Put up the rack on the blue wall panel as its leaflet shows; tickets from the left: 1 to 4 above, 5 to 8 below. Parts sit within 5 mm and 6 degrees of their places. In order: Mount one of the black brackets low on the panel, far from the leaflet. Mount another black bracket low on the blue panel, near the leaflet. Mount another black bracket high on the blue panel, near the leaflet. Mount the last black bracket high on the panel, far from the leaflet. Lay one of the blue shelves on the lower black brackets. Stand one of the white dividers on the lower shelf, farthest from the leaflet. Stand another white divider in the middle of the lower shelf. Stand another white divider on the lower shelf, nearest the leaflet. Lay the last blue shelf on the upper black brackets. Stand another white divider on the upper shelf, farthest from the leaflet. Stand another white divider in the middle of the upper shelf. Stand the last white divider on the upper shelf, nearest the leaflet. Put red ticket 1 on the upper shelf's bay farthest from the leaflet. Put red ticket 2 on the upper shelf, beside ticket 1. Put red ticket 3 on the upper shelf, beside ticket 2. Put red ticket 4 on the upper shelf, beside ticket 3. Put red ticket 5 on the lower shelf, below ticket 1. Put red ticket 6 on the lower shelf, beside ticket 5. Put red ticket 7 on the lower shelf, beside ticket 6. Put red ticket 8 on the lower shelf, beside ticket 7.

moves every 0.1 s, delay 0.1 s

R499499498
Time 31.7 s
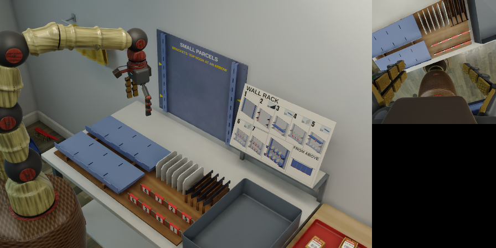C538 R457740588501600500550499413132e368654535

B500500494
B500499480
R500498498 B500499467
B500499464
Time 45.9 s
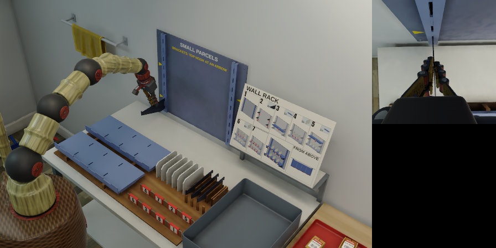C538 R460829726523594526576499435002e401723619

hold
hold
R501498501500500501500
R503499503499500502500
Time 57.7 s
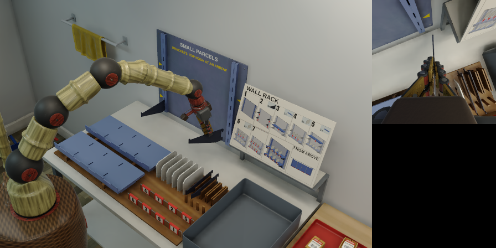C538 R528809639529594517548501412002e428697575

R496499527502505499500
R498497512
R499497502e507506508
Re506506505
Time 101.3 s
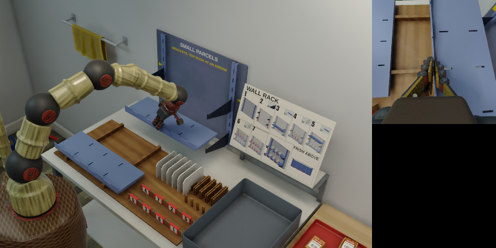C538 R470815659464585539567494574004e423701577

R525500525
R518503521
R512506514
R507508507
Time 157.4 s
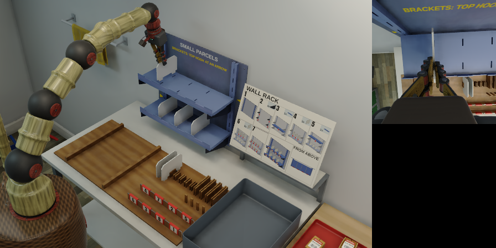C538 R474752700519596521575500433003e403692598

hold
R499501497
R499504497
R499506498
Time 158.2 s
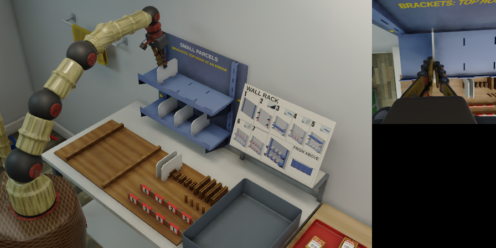C538 R474757700518596520575500433003e403693598

R499507498
R499503498
hold
hold
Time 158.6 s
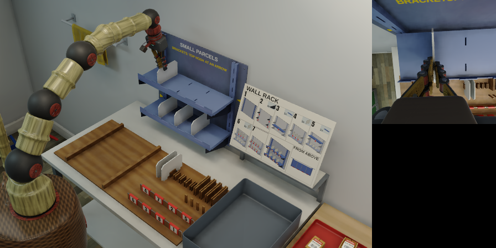C538 R474760700519596521575500433003e403693598

R499502498500500500510
R499502498500500500508
hold
hold
hold
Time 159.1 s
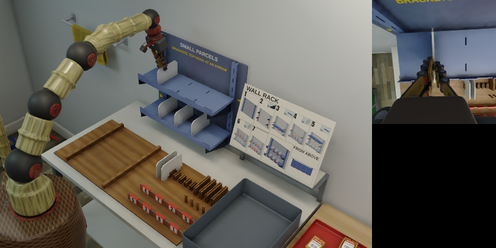C538 R474760700518596520575500433007e403693598

hold
hold
hold
hold
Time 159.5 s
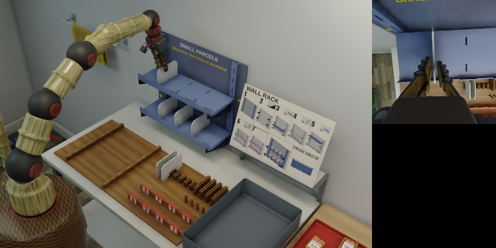C538 R474761700518596521575500433014e403693598

R499498498
hold
hold
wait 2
R497487495
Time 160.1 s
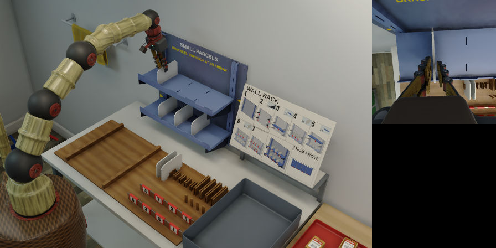C538 R474760700518596521575500433014e403693598

R493476491
R485470482
R477474473
R470485464
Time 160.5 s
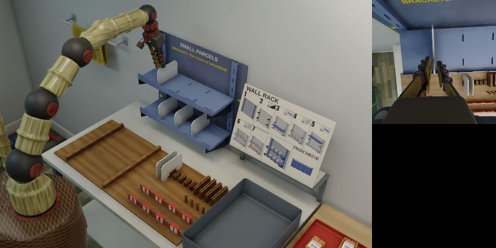C538 R470752696519596521575500433014e400688594

R466497459
R464504457
R464504457499500501500
R467507456
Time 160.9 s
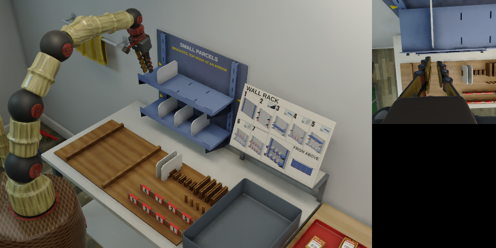C538 R456751679519596521575500433014e389674578

R474512455
R491521457
R507530460
R518536463
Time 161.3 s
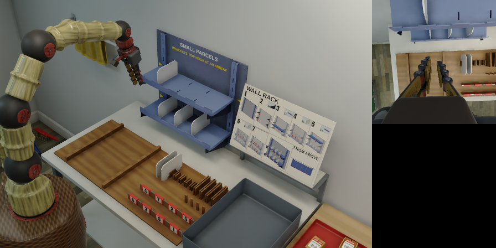C538 R448759662519596521575500434014e380666563

R521537465
R521536465
R521535464499500500500
R521534464
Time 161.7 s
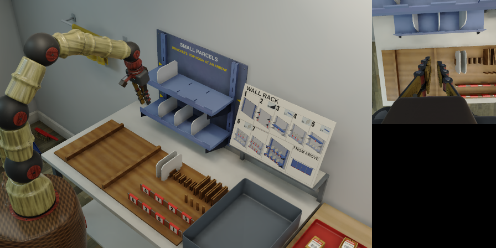C538 R458775647518596520575500434014e383667559

R522536465
R522536466
R522537465
R522535465
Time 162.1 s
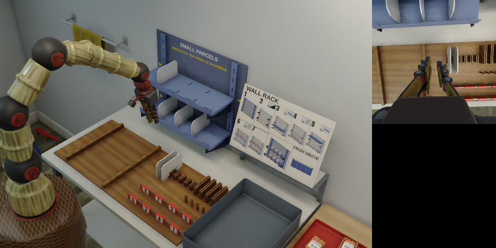C538 R467791633517596520575500434014e388670558

R521536465
R521536465
R521537466
R518537471
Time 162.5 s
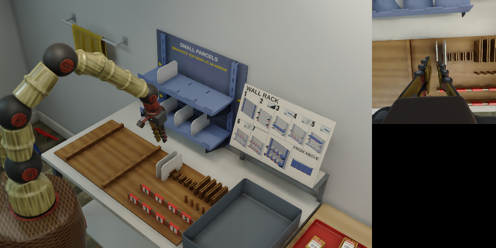C538 R476807619517596520575500434014e397675557

R514536478
R507531487
R502523494
R500511498
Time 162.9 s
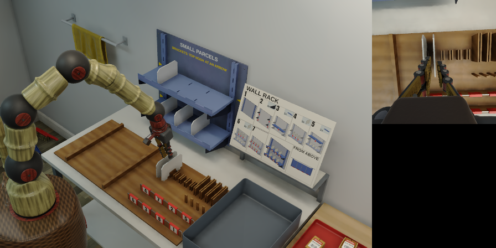C538 R482822612517597520575500434014e405681558

R499502498
Re508499505
hold
R500499499
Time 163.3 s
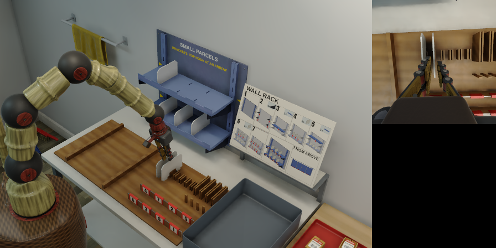C538 R482824611518596520575500434014e407683559

R500500499
R499507499
R499514499
R499518499
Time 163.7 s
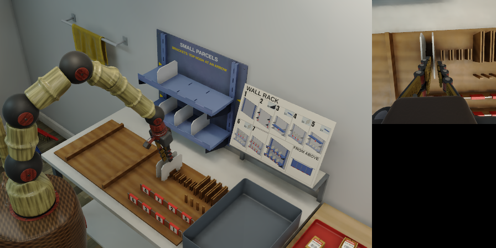C538 R482826612518596520575500434014e408683559

R500516498500500500500
R500511498
R499507498
hold
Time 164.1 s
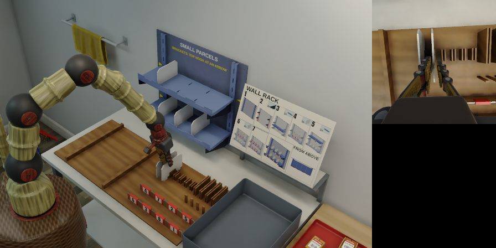C538 R482833612517597519575500434014e411687561

hold
hold
hold
R500499499500500500486
hold
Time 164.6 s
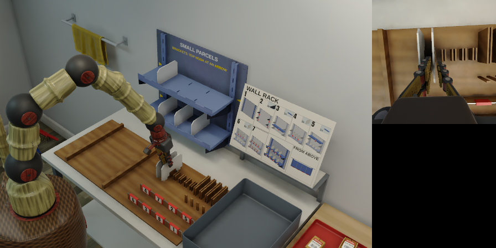C538 R482834612518597519575500434014e411687562

hold
hold
hold
hold
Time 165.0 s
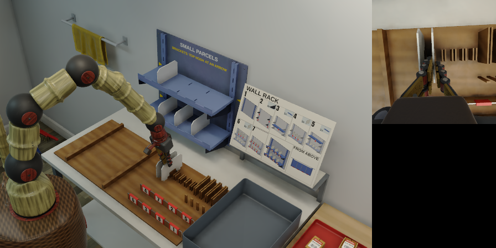C538 R482834612517597519575500434004e412688562

hold
hold
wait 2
R499486499
R499473499
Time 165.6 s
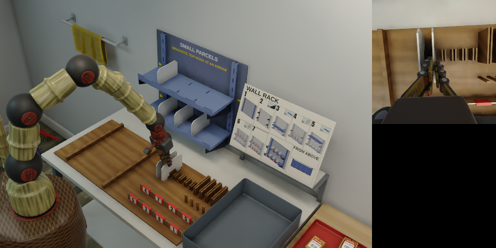C538 R482834612517597519575500434003e412688562

R500459499
R499454498
R500449499
R499449500
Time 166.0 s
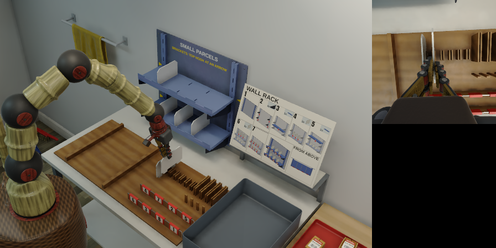C538 R482820612518596520575499434003e405680558

R497449508
R494451515
R491452523
R489454528
